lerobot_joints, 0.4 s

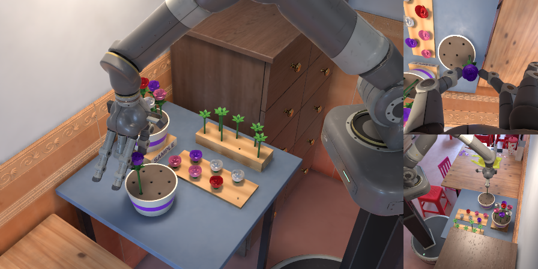R joints 7 42 -15 95 2 54 -97, 618 -170 1014, 0 3 -100, 60 80 3, 34, tips 0 -30 176, 30 122 160, 0 27 178, -30 120 161. Torso joints 891. Base. Camera 574 713 1827, -11 -75 -65, -99 15 0
{"j1.pos": 6.9, "j2.pos": 41.6, "j3.pos": -14.8, "j4.pos": 95.0, "j5.pos": 2.1, "j6.pos": 53.6, "j7.pos": -96.8, "grip.pos": 22, "thumb_x.pos": 0.0, "thumb_y.pos": -29.9, "thumb_z.pos": 175.8, "index_x.pos": 30.3, "index_y.pos": 121.8, "index_z.pos": 159.7, "middle_x.pos": 0.0, "middle_y.pos": 27.4, "middle_z.pos": 177.7, "ring_x.pos": -30.3, "ring_y.pos": 120.3, "ring_z.pos": 160.9, "t1.pos": 891.0, "forward.pos": 0.0, "left.pos": 0.0, "turn_left.pos": 0.0}

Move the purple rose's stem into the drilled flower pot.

{"j1.pos": 7.3, "j2.pos": 42.0, "j3.pos": -14.5, "j4.pos": 95.2, "j5.pos": 2.7, "j6.pos": 52.7, "j7.pos": -97.0, "grip.pos": 21, "thumb_x.pos": 0.0, "thumb_y.pos": -29.1, "thumb_z.pos": 175.5, "index_x.pos": 30.3, "index_y.pos": 123.1, "index_z.pos": 158.5, "middle_x.pos": 0.0, "middle_y.pos": 25.9, "middle_z.pos": 178.1, "ring_x.pos": -30.3, "ring_y.pos": 122.7, "ring_z.pos": 159.3, "t1.pos": 891.0, "forward.pos": 0.0, "left.pos": 0.0, "turn_left.pos": 0.0}
